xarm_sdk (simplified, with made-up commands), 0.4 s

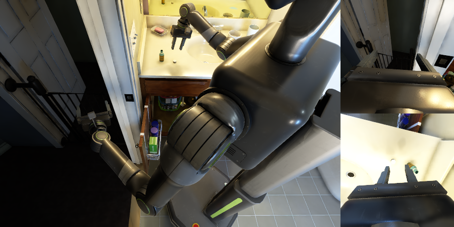R 619 -346 1015, 9 20 -98, 53 82 21, 42. L 613 247 994, 91 -41 -11, -42 -90 -13, 110. Camera 21 408 1664, 37 -46 -81, -74 -67 4
right.set_servo_cartesian([619.2, -346.2, 1015.3, 167.7, -2.1, 147.5])
right.set_gripper_position(325)
left.set_servo_cartesian([613.3, 246.5, 994.0, -130.7, -80.4, -73.9])
left.set_gripper_position(850)

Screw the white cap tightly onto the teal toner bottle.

right.set_servo_cartesian([630.7, -347.8, 1005.0, 180.0, -0.6, 155.6])
left.set_servo_cartesian([613.1, 247.4, 993.9, -130.1, -80.5, -74.6])
